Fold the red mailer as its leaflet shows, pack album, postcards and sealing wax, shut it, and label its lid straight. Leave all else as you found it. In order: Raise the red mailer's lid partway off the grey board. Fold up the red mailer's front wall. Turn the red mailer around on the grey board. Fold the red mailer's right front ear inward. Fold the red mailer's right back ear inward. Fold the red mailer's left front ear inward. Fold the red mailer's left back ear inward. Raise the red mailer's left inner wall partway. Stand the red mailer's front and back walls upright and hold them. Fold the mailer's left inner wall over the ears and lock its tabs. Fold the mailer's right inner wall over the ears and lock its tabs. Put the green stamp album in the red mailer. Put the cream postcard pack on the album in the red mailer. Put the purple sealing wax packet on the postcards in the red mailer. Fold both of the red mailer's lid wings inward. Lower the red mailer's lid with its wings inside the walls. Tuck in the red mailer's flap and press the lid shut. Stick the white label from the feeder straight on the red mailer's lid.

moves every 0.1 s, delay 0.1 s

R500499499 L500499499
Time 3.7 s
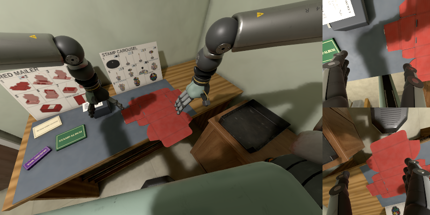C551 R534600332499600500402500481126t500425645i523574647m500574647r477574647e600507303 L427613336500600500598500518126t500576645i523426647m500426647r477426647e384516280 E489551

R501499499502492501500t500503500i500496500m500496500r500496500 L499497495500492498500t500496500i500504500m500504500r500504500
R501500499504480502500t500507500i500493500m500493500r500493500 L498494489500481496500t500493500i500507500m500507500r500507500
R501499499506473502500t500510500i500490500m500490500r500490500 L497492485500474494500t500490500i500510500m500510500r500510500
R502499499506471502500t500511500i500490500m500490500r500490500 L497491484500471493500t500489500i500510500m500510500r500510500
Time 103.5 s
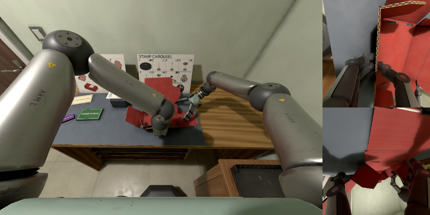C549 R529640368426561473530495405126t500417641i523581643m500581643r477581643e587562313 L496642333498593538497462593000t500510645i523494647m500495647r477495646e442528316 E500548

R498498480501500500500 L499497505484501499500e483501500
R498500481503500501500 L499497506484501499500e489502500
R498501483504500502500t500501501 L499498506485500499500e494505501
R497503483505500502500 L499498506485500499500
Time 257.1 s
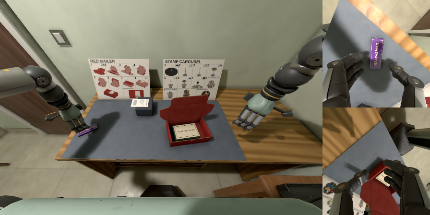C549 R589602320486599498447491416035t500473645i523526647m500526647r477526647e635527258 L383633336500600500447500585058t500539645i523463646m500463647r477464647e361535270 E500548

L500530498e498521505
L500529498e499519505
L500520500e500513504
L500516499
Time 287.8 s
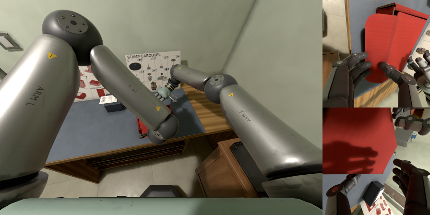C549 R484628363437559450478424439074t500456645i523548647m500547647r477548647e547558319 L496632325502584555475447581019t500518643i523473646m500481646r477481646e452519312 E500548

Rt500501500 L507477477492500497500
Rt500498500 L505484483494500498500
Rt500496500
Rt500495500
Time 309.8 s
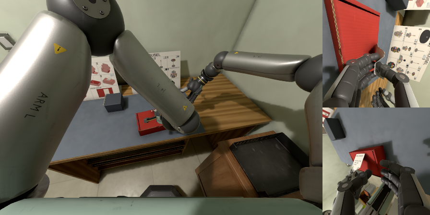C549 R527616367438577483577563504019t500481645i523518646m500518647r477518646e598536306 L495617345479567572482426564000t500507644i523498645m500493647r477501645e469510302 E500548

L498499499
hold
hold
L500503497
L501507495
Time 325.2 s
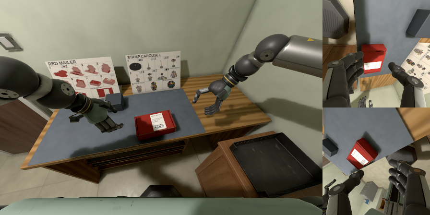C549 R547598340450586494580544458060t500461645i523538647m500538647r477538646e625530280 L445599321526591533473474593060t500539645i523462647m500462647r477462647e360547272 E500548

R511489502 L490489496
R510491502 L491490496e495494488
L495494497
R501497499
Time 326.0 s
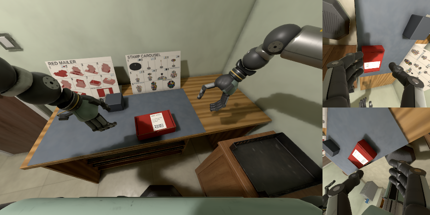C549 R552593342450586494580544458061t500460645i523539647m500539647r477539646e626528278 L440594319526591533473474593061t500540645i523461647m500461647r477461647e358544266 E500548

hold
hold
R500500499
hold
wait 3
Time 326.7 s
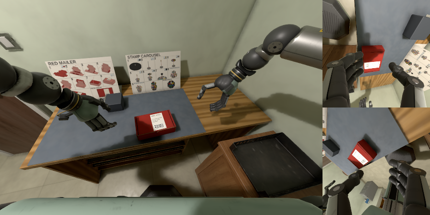C549 R552593342450586494580544458061t500460645i523539647m500539647r477539646e626528278 L440594319526591533473474593061t500540645i523461647m500461647r477461647e358544266 E500548

hold
hold
hold
hold
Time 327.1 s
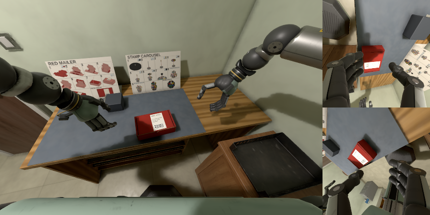C549 R552593342450586494580544458061t500460645i523539647m500539647r477539646e626528278 L440594319526591533473474593061t500540645i523461647m500461647r477461647e358544266 E500548

done
